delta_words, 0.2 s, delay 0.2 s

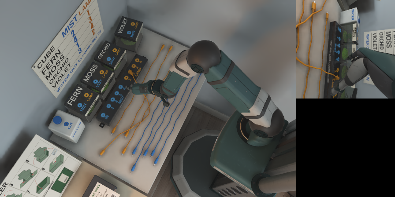R -27 1242 557, -10 79 61, -99 0 -17, 72, tips 15 -12 123, 15 105 124, 7 44 75. Base. Camera 1361, 1 93 37, 100 -2 0

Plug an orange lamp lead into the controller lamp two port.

R left 5 down 3 away 13 cw 1 close 24t500518499i500484502m500500500 B500500500
